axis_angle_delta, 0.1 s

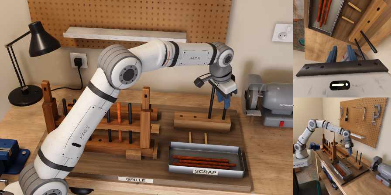R 595 -427 263, 22 -16 -96, 71 70 4, 30. Camera -455 -477 1001, 77 26 -58, 32 -95 1

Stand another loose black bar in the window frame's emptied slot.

position: 4.5 2.7 0.7; rotation: -0.42 -0.35 0.84 8.6
